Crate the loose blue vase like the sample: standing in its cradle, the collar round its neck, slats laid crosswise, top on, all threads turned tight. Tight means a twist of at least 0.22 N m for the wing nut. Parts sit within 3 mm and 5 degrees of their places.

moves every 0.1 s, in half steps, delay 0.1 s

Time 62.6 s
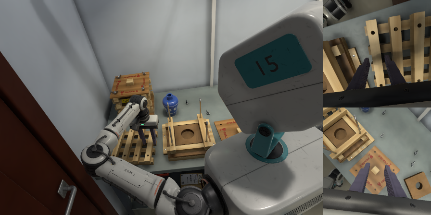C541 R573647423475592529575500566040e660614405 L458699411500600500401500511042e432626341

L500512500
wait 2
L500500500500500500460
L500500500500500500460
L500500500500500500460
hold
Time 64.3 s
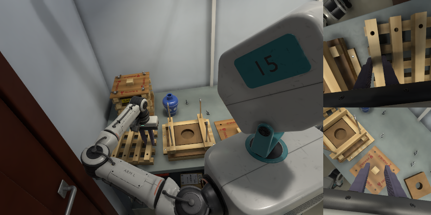C541 R573647423475592529575500566040e660614405 L458698411500600500400500510025e432627341

L519400525500478500500e523458524
L521396531500474500500e530454529
L520396529500474500500e535452530
L520396529500474500500e539452531
L522398530500474500500e546452534
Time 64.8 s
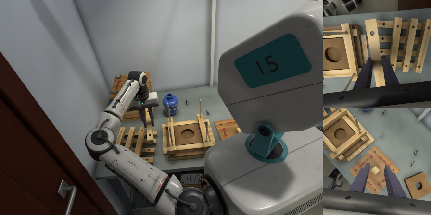C541 R573647423475592529575500566040e660614405 L462673417500600500400500491025e438615346

L527404531500470500500e552456534
L531416530500466502500e554460534
L534444528500466502500e549470531
L538472525500464500500e540484525
L539492523500462500500e533492522
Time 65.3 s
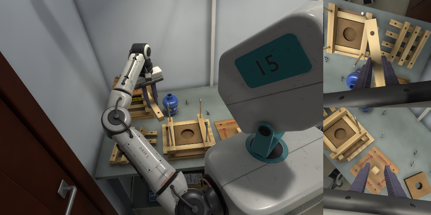C541 R573647423475592529575500566040e660614405 L472648426500600500409500459025e452603356

L541500522500462500500e531494520
L541504520502464500500e529494523
L541506520502464500500
L541504520500462500500
L543504522500462500500
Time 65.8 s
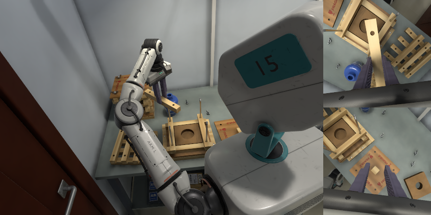C541 R573647423475592529575500566040e660614405 L483649432500600500430500429025e461602362

L543504522500464500500
L541504520500464500500
L541504520500462500500
L541504520502462500500
L541504520502462500500
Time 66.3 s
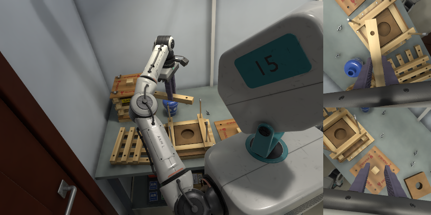C541 R573647423475592529575500566040e660614405 L495650438500600500460500408025e471602368

L541502520500464500500e551498518
L543502522500464500500
L541502520500464502500
L532504516500470502500
L523502512500478500500
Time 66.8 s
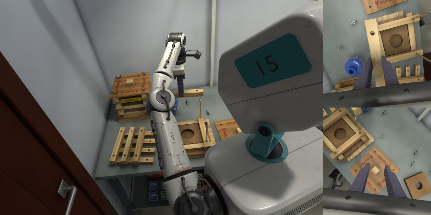C541 R573647423475592529575500566040e660614405 L506651443500600500494500400025e485603373

L511502506
L505500503502498500500
hold
L500498500500500500500
hold
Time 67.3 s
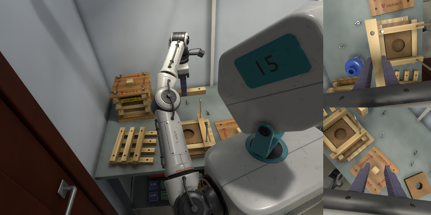C541 R573647423475592529575500566040e660614405 L508651444500600501501501400025e489604374

hold
L500502488
L499504476
L500504469
L502504471
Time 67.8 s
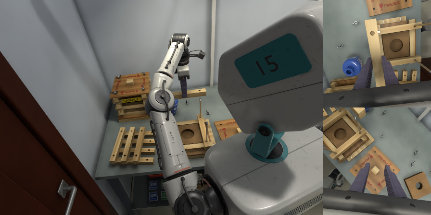C541 R573647423474592529575500566040e660614405 L508652441499600501501501400025e485603373

L501506484
L501510496
L500514500
L500518500e496500499
L500538500e490506500
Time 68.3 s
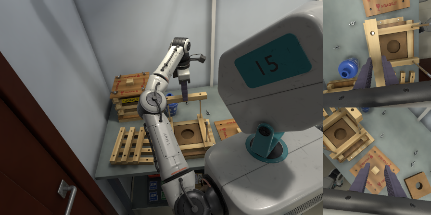C541 R573647423474592529575500566040e660614405 L509655438500600500501500400025e478602371

L500560500500498500500e480518504
L498576500e475528505
L500584500e477532507
L500586500e481532508
L502580500e485532507
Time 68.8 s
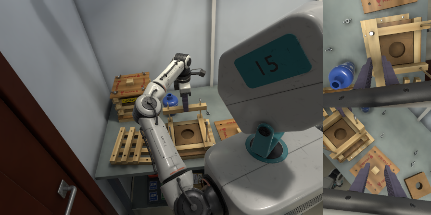C541 R573647423475592529575500566040e660614405 L509674438500600500502500400025e473608372

L500566500e489528506
L500548500500500500511e493522506
L500524500e496510503
hold
hold
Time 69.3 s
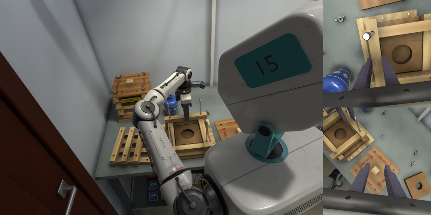C541 R573647423475592529575500566040e660614405 L509687438500600500502500400036e471614373

hold
hold
L496466499500498500506
L491432498500496500500
L487410495500492500500
L482400491500488500500e507454482
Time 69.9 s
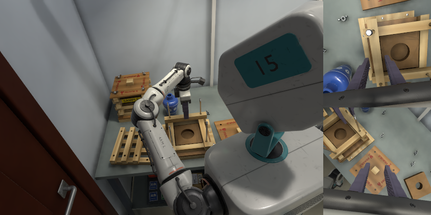C541 R573647423475592529575500566040e660614405 L508680438500600500504501400042e471611372

L478394492500486500500e512452481
L476398491500484500500e513458483
L465414487498476500500e505466483
L452436483498468500500
L445466483500466500500
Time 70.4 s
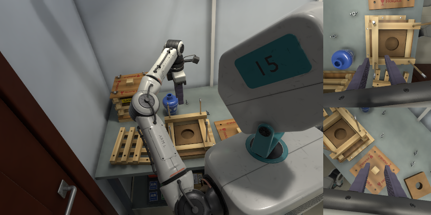C541 R573647423474592529575500566040e660614405 L501652435500600500520500402042e472600367

L441490481500464500500
L441500479500462500500
L443502479500462500500e464492473
L443500481498462500500e470492473
L443500481498462500500e470496473
